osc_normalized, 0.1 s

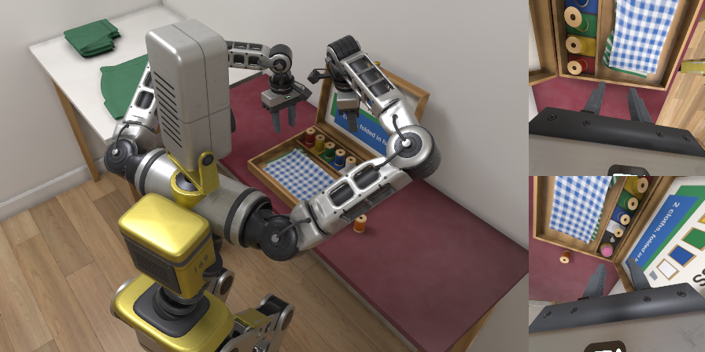R 436 -190 219, 21 -14 -97, 92 36 14, 40. L 450 23 107, -3 -8 -100, -91 40 0, 40. Base. Camera -443 -512 934, 59 40 -70, 54 -84 -3

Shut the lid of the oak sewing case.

[0.050, 0.008, 0.061, -0.050, -0.029, 0.097, 0.28, 0.010, 0.135, 0.028, 0.026, -0.022, -0.046, 0.28, 0.000, 0.000, 0.000]
